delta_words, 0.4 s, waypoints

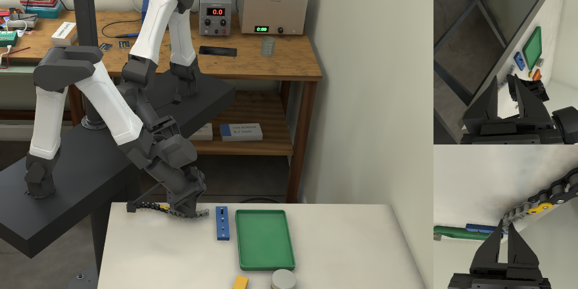R -22 985 1004, 64 76 7, -11 0 99, 11. L -60 903 1163, 56 64 -53, 60 -75 -27, 30. Camera 1000, 3 60 80, 100 -5 0

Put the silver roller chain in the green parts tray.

R right 11 up 6 near 4 tipleft 1 close 10 L right 0
